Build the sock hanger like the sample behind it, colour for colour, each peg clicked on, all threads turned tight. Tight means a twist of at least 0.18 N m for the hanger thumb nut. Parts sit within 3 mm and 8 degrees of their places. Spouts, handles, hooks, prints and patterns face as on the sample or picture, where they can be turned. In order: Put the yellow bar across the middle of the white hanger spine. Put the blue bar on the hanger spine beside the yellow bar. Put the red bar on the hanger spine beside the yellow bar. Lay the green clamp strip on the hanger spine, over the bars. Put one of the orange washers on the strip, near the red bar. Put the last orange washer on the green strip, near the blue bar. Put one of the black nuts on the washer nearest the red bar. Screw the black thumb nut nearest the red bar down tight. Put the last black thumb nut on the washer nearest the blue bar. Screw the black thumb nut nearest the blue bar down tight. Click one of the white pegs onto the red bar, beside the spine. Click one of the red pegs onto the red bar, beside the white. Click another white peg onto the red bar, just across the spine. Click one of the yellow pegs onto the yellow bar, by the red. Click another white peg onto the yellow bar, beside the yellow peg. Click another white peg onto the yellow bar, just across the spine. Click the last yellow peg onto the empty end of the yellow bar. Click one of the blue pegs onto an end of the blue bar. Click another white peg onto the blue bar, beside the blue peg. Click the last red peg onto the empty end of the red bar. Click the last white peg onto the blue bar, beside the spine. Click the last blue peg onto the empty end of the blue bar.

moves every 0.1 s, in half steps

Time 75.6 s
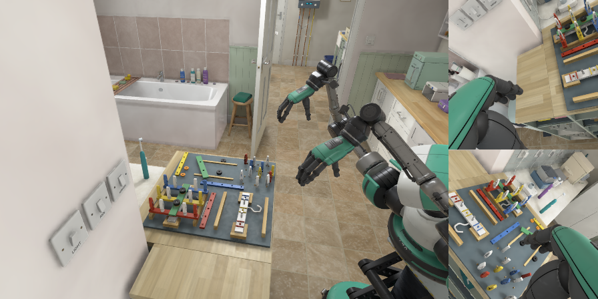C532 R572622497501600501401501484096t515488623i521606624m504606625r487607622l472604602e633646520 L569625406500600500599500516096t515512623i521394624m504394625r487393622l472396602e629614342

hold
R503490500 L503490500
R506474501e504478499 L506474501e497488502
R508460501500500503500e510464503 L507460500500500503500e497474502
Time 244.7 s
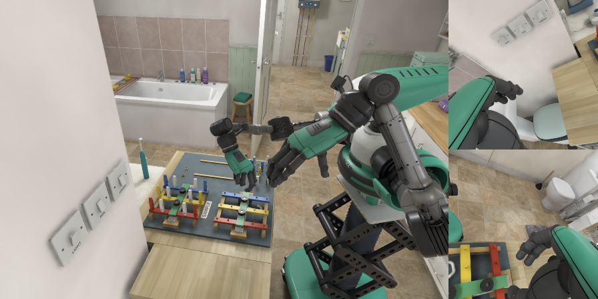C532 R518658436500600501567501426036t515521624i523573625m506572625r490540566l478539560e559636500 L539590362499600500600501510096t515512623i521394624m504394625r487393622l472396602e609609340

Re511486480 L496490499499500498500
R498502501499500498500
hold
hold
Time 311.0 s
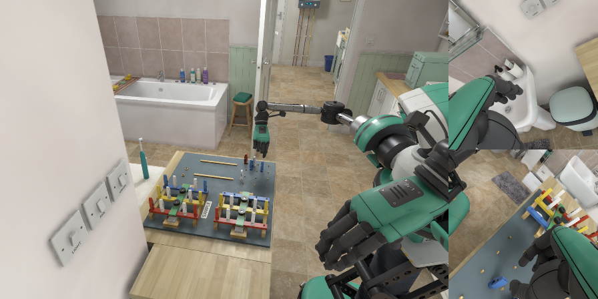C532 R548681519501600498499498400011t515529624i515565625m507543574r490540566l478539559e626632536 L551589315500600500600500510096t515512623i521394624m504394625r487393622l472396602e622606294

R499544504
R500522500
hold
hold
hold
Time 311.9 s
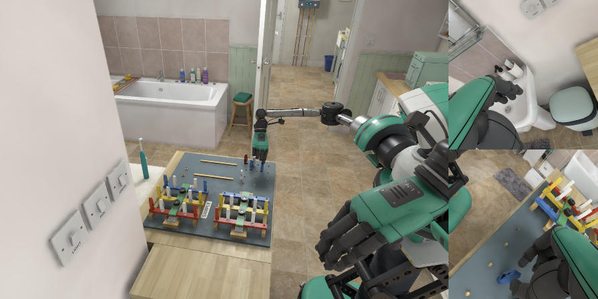C532 R547690519501600500498500400008t515530624i515563625m507543574r490540566l478539559e625634536 L551589315500600500600500510096t515512623i521394624m504394625r487393622l472396602e622606294

R502518499t500504500i501495500
R502506499t500504500i500495500
Rt500504500i500495500
R500500500t500504500i500495500
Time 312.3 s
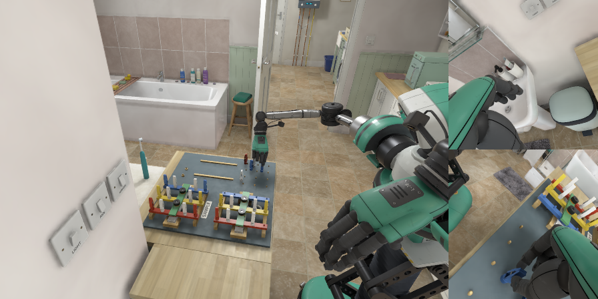C532 R547693519501600500498500400001t515534624i516558626m507543574r490540566l478539559e625634536 L551589315500600500600500510096t515512623i521394624m504394625r487393622l472396602e622606294

Rt500502499i500497499
Rt500506498i501493497m500500498r500500498l501500499
R500498500t501511496i502489495m500500497r500500497l501500497
R500482500t501512496m500500497
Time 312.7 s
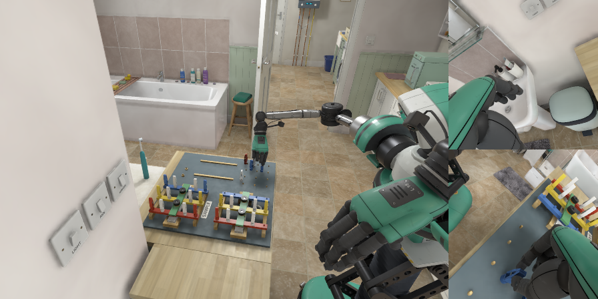C532 R547693519501600500498500400000t515535624i516556625m507543573r490540565l479539559e625634536 L551589315500600500600500510096t515512623i521394624m504394625r487393622l472396602e622606294

R497460497i502489496m500500497r500500497l501500497
R488440487500502500500m500500497r500500497
R476432471500504500500m500500497l500500498
R459440453500506500500m500500497r500500497l500500498
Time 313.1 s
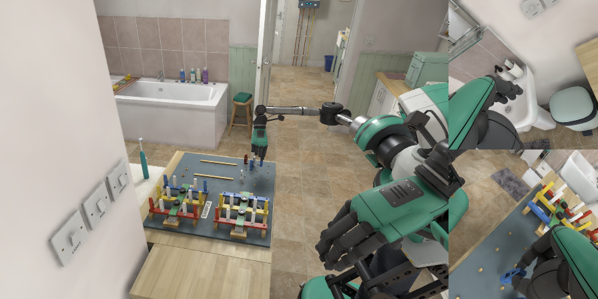C532 R545682516501600500497500400000t515536624i516556625m507543569r490540561l479540555e623634535 L551588315500600500600500510096t515512623i521394624m504394625r487393622l472396602e622606294

R442454439498508501500
R434472429498508501500m500500497r500501497l500501498
R433486425498510501500
R433494425501510502500m500500497r500501498l500501498
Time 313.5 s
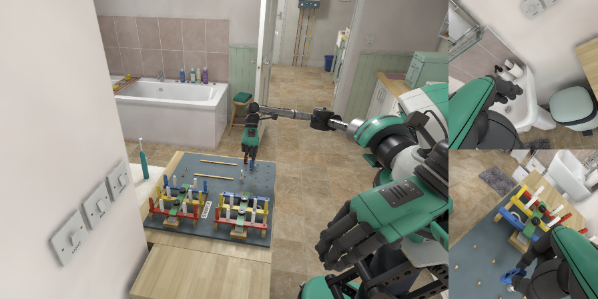C532 R533675503501600499492499400000t515536624i516556625m507543566r490540558l478540553e611639529 L551589315500600500600500510096t515512623i521394624m504394625r487393622l472396602e622606294

R433498425501510502500e440510460
R433498425499510502500
R433500425499510502500m500501499r500501499l500501499
R433502425499510502500
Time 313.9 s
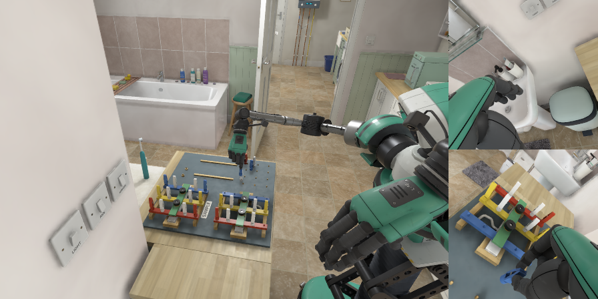C532 R519674487500600498484499401000t515536624i516556625m507543564r490541557l478541551e598641519 L551589315500600500600500510096t515512623i521394624m504394625r487393622l472396602e622606294

R431502427499510502500
R437508432499508502500t502511496m500501499r499501499
R447516440501506502500
R465524462501506502500
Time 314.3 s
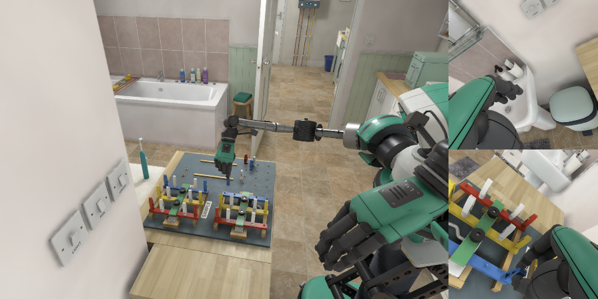C532 R503676470500600498478498403000t515536624i516556625m507545562r490542556l478542551e587642507 L551589315500600500600500510096t515512623i521394624m504394625r487393622l472396602e622606294

R483526482
R495518495
hold
hold
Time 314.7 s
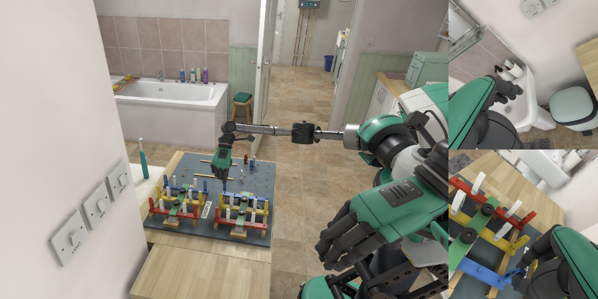C532 R501680467499600498476498403000t515536624i516556625m507545562r490542556l478542551e585643504 L551589315500600500600500510096t515512623i521394624m504394625r487393622l472396602e622606294

hold
R500506500498498499500
R498512501
R500512500
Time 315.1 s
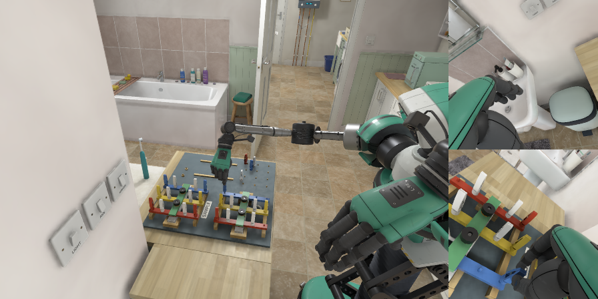C532 R501681467500600497477497403000t515536624i516556625m507545562r490542556l478542551e585643503 L551589315500600500600500510096t515512623i521394624m504394625r487393622l472396602e622606294

R501510502
R501506502
hold
hold
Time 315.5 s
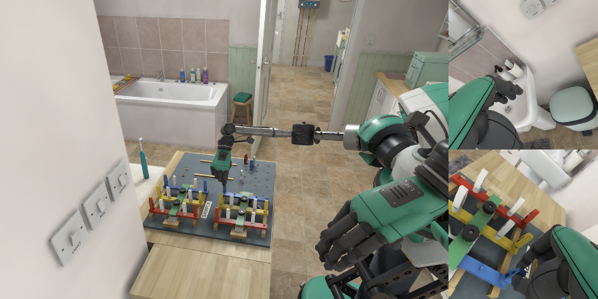C532 R501682468500600497477497403000t515536624i516556625m507545562r490542556l478542551e585644503 L551589315500600500600500510096t515512623i521394624m504394625r487393622l472396602e622606294

R500506500t502515495i502485494r500501500
R500512500t502516495
R501514502i503484494
R501518504
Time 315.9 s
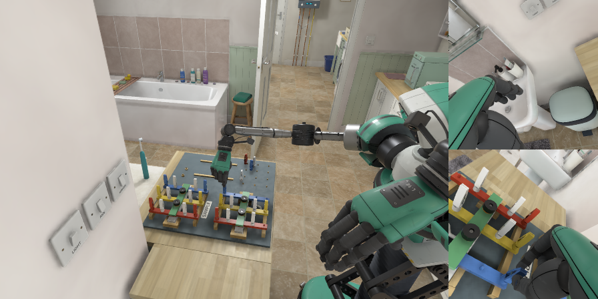C532 R501683468499600497477496403000t515536624i516556625m507545562r490543556l478542551e585644503 L552589315500600500600500510096t515512623i521394624m504394625r487393622l472396602e622606294

R501522504
R501524504
R501528504
R502528506
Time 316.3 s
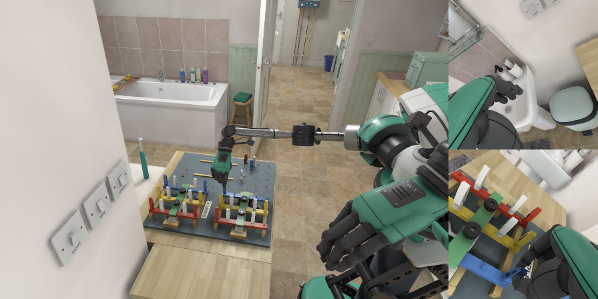C532 R501685468499600496477496403000t515536624i517556625m507545562r490543556l478542551e585645503 L552589315500600500600500510096t515512623i521394624m504394625r487393622l472396602e622606294

R502528506
hold
hold
R501514502501500498500t502511496i502487495
R500502500500500500500t500504499i500496499
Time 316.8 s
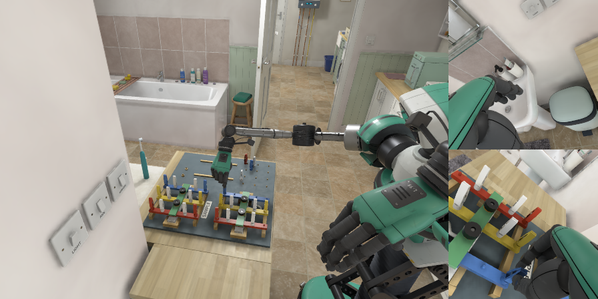C532 R501685468498600496477496403000t515536624i517556625m507545562r490543556l478542551e585645503 L552589315500600500600500510096t515512623i521394624m504394625r487393622l472396602e622606293

R500498500t500499500i500501500
R502496501
R503480503500502500500t500499500i500501500e503488510
R503460505500508500500t500499500i500501500
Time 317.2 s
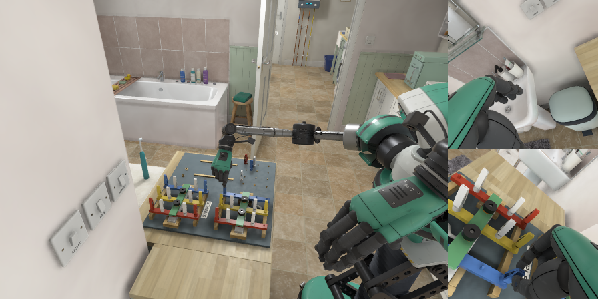C532 R501683468498600496476496403002t515535624i517558626m507545562r490543556l478542551e586644505 L551589315500600500600500510096t515512623i521394624m504394625r487393622l472396602e622606294

R511446518500524500500t500495500i499505500m500500501
R518442530499540498500t500495500i499507499m500500502r500500503l500499501
R525454539499552498500t500495501i499506500m500498507r500499504l501498505
R525470539499556498500i499503500m500499505r500498507l500498504
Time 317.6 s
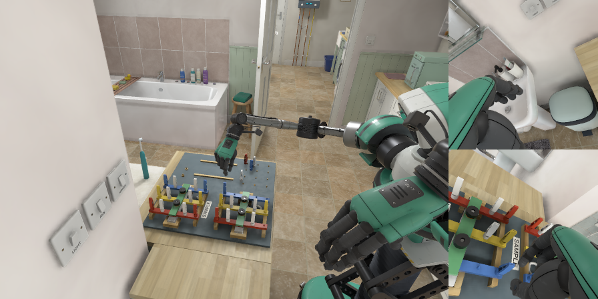C532 R505671475498600497447496415010t514529624i516565625m507544567r490542559l478540554e594642515 L551588315500600500600500510096t515512623i521394624m504394625r487393622l472396602e622606294

R525484539501556498500m499499507r500499504l501499506
R525490539501556498500m499500505r500500503
R525494539499556498500m499500505r500500502l501499504
R525498541499556498500m500500502r500500502l500500502
